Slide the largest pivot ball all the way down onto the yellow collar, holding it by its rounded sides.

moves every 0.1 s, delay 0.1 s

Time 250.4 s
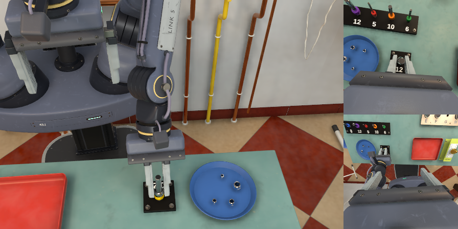C547 R467586344500600500402500481110e409551391 L496658338506587451401500489020e504547416

hold
hold
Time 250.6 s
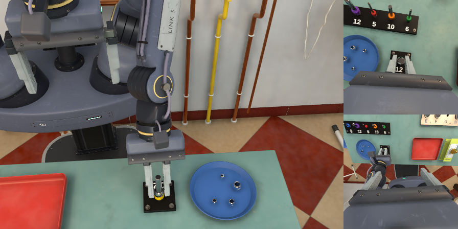C547 R467587344500600500402500481110e409551391 L496658338505587451401500489036e504547416

hold
L499496502
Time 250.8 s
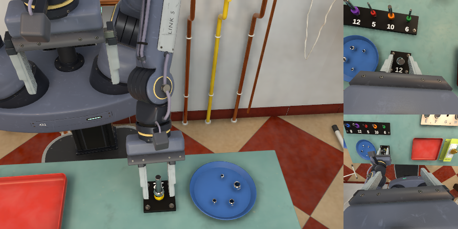C547 R467587344500600500402500481110e409551391 L496659338505587451401500489042e504547416

L499489501
L499481501
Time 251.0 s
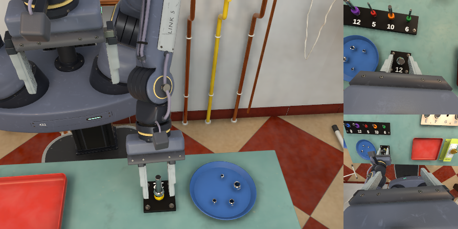C547 R467586344500600500402500481110e409551391 L496658338506587451401500489042e505547418

L500473501
L500465500
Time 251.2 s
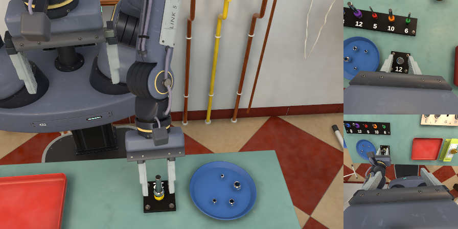C547 R467586344500600500402500481110e409551391 L496653338506587451401500489042e506546422

L499460500
L498461501
